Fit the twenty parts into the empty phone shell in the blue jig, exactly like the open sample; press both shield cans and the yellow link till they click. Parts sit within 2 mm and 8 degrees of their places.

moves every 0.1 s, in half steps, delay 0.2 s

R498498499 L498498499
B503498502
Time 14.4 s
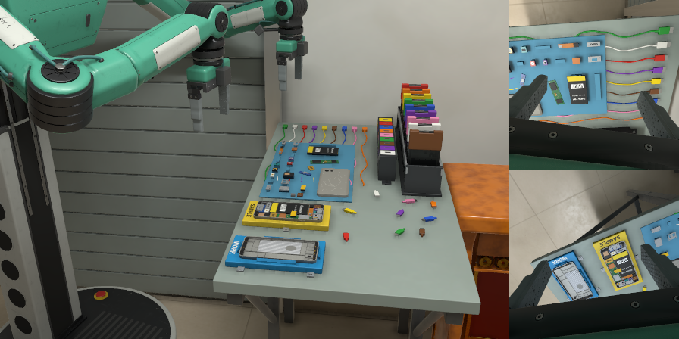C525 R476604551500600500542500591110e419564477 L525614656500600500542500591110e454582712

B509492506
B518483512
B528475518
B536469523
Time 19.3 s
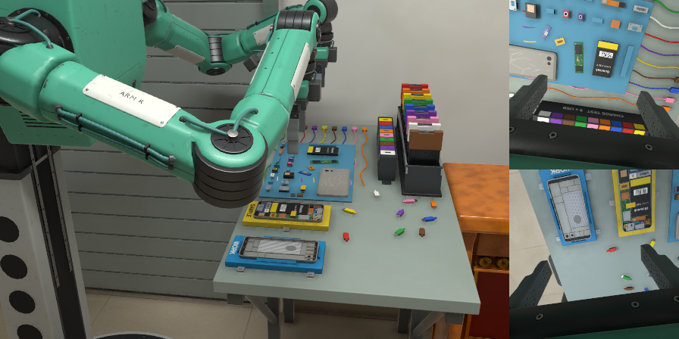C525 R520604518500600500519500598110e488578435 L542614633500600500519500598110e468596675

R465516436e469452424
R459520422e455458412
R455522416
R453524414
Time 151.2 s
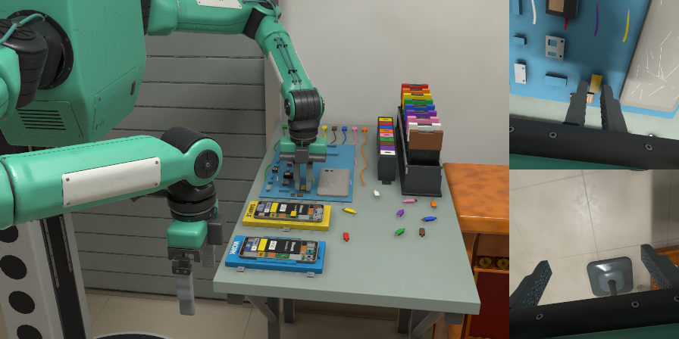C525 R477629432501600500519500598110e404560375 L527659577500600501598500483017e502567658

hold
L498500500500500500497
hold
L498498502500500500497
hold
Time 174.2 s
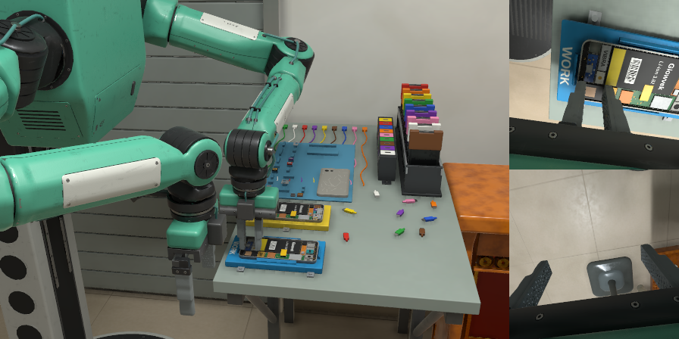C525 R477629432501600500519500598110e404560375 L495655504499600500598501482031e519582592

hold
L498500502
L498498502
hold
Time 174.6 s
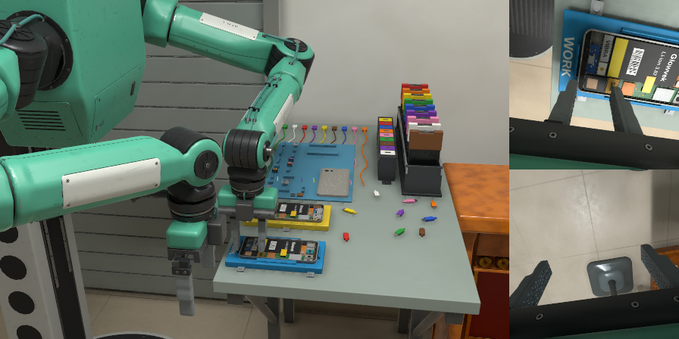C525 R477629432500600500519500598110e404560375 L494655502499600501598501482040e519582589

L500496504500500498479
L506486522500506498500e506484514
L514476546500512500500e512472542
L527476580500520500500e511468576
L537482606500526500500e507464604
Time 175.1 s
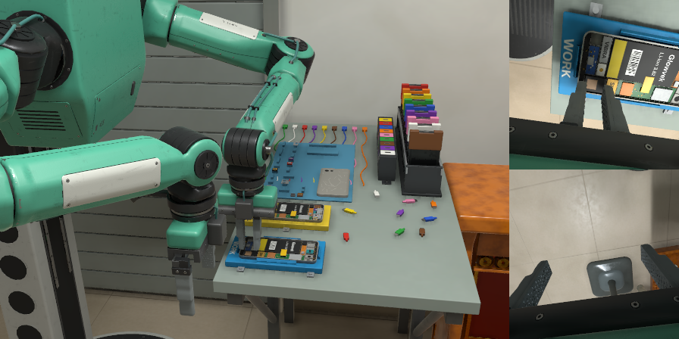C525 R477629432501600500519500598110e404560375 L495654504500600501598500480019e519580591

L541488620500530500500
L543492624500532500500
L543498626500532500500
L543498626502532500500
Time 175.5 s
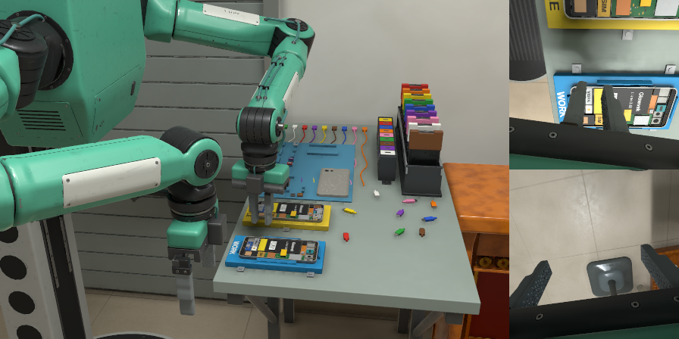C525 R477629433501600500519500598110e404560375 L502650524500600500593500463019e521573612

L543500626502532500500
L543502624500532500500e455466610
L539508610500530500500
L533516592500524500500
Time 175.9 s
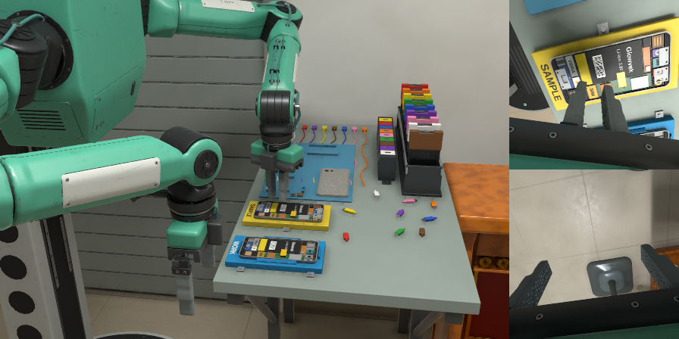C525 R477629432501600500519500598110e404560375 L512650551500600501582500442019e514567638

L521526562502516500500
L512530538502510500500
L504518516
hold
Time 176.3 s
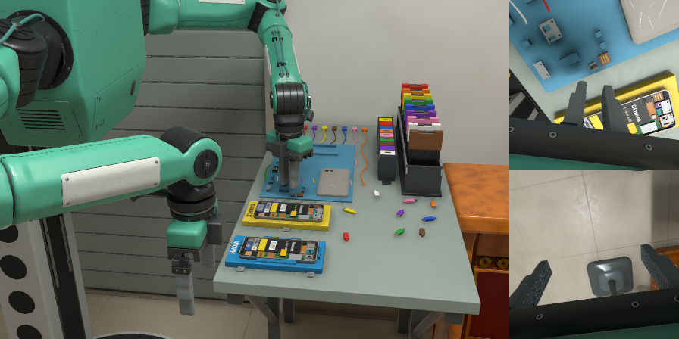C525 R477629433501600500519500598110e404560375 L518653570500600500570500429019e506563654

hold
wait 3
L500500500
hold
hold
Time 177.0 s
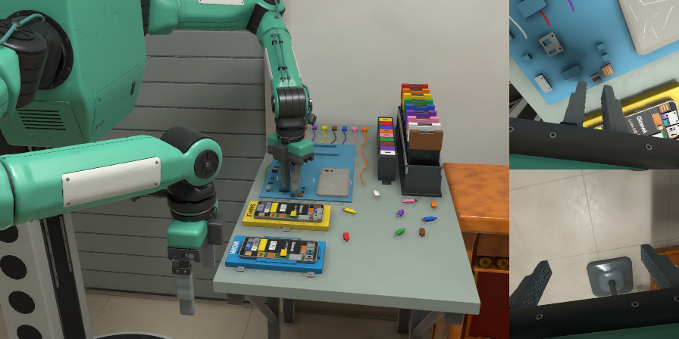C525 R477629433501600500519500598110e404560375 L519656572500600501569501427019e505564655

hold
L498502500
L498508500500498500500
L498514500
L498518502
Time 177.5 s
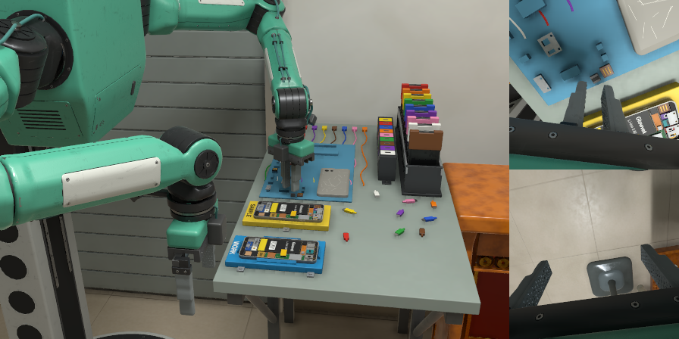C525 R477629432501600500519500598110e404560375 L519656572500600501569501427019e505564655

L498518502
L498516502
hold
L498502500
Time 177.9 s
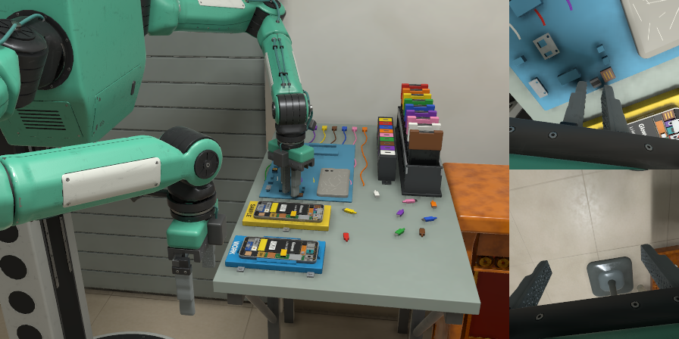C525 R477629432501600500519500598110e404560375 L519660572500600501569501428019e505566654

hold
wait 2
L498498502500500500497
L498498502500500500496
hold
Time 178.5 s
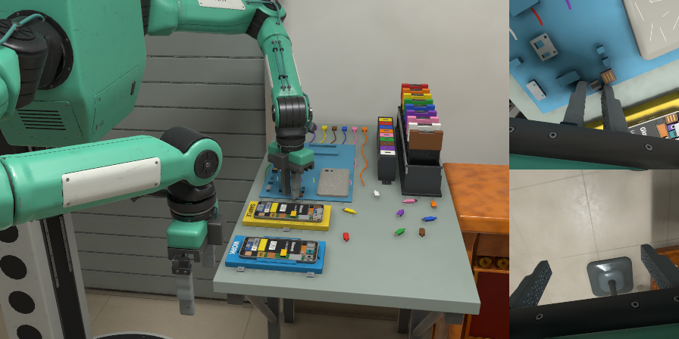C525 R477629432501600500519500598110e404560375 L519661572500600501569501428019e505567654

L498500502498500500497
hold
hold
L500498500500500500496
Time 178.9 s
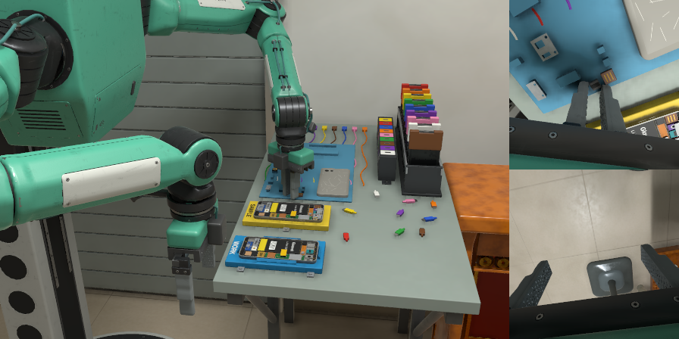C525 R477629432501600500519500598110e404560375 L519661572500600501569501428015e505567654

L500498500500500500508
hold
L498500502
hold
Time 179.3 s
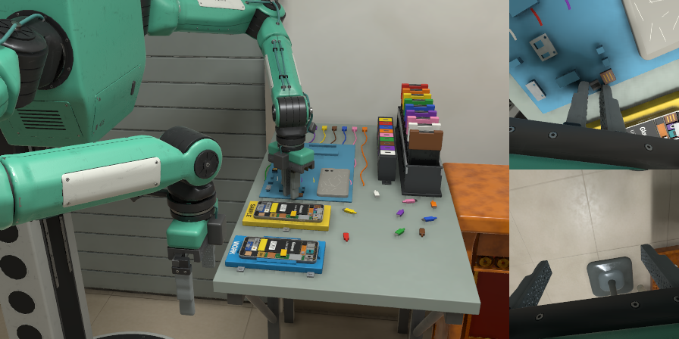C525 R477629432501600500519500598110e404560375 L519661572500600500569501428014e505567654

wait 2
L498488502
L496474498
L490460484e510480490
L482454466
L471460440502502500500
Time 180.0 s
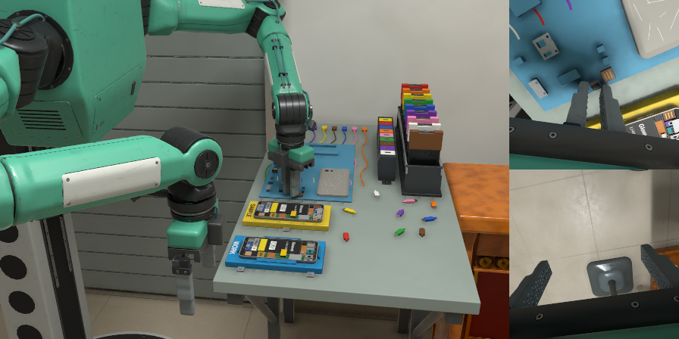C525 R477629433500600500519500598110e404560375 L519659572500600500569500428015e505566655

L461470418502504500500
L455482406500504500500
L453490402498504500500e541516406
L451496400498504500500e539514398
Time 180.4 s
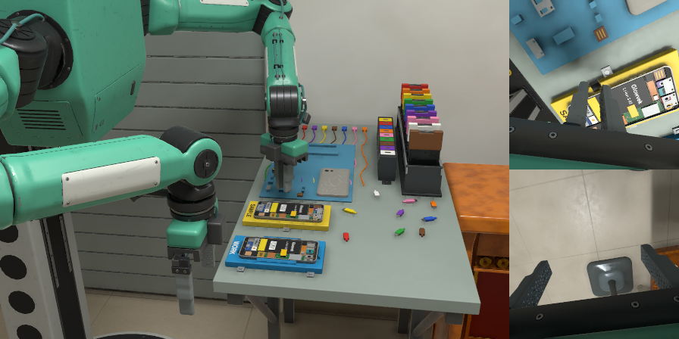C525 R477629433500600500519500598110e404560375 L514651560500600501568501427015e511564646

L453498402500504500500
L453500402500504500500
L453502404
L457508416498504500500
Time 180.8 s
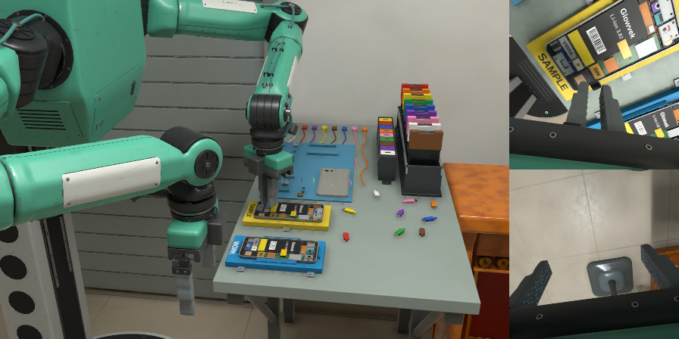C525 R477629432501600500519500598110e404560375 L504650538500600501566501425015e519567625

L465516430
L474526454
L486530474
L494520490
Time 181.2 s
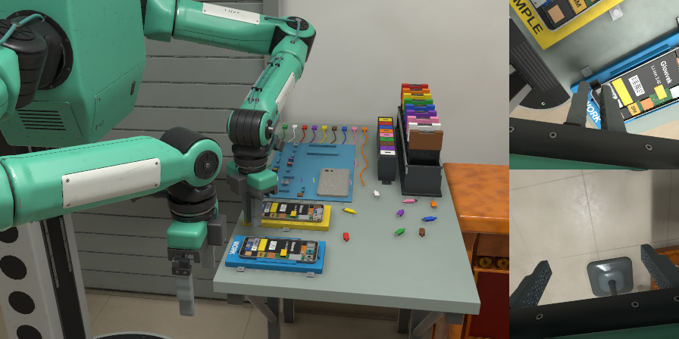C525 R477629432500600500519500598110e404560375 L495652519500600501564501423015e521573605

hold
L498498502500502498500
hold
L498498500500500500500
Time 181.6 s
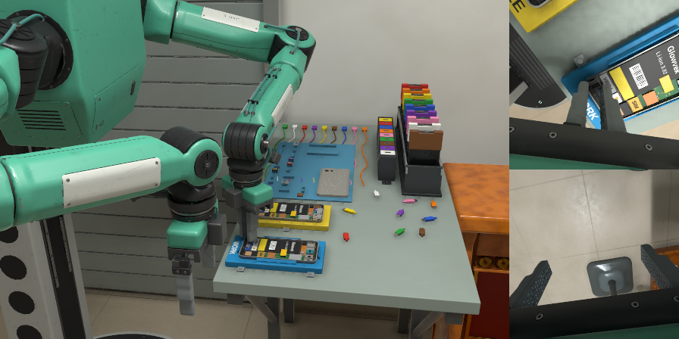C525 R477629432501600500519500598110e404560375 L494656516500600501564501423015e521577600

hold
L498502502
L498504502
L498506502
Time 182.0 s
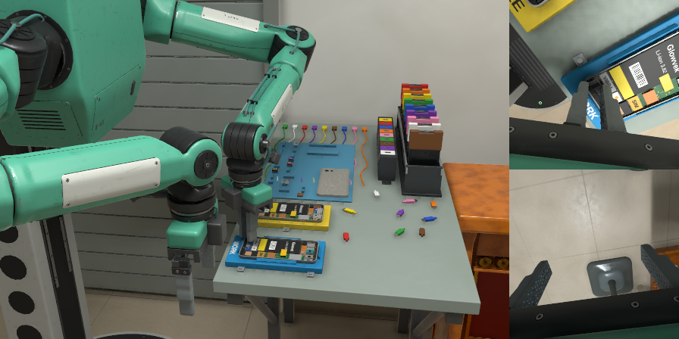C525 R477629432501600500519500598110e404560375 L494656515500600501564501423015e521577600

hold
hold
hold
hold
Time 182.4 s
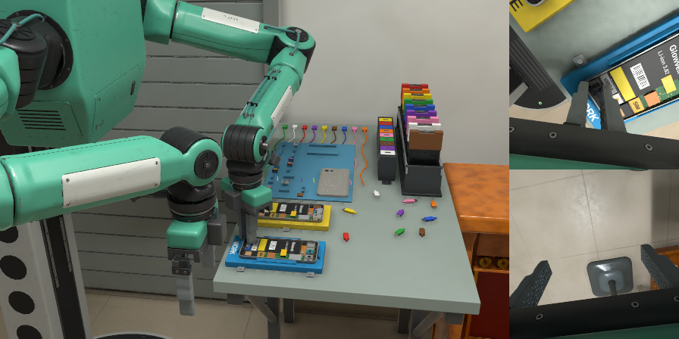C525 R477629432501600500519500598110e404560375 L493657515500600501564501423015e520577600

hold
L500498504
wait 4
L498496500
L498498500
L498500502
